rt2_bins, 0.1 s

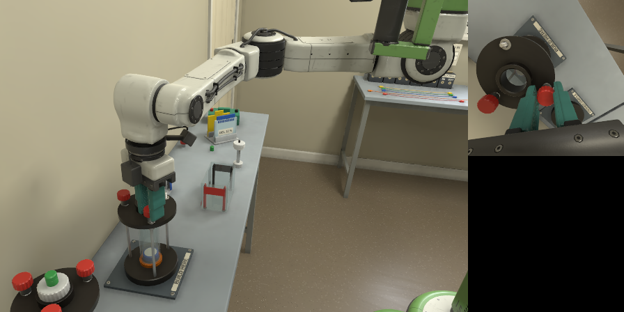R 824 425 203, 0 -1 -100, -91 41 0, 25. Base. Camera 546 929 619, 20 -86 -46, -97 -25 5

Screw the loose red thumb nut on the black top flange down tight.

0 128 128 128 128 128 85 199 128 128 128
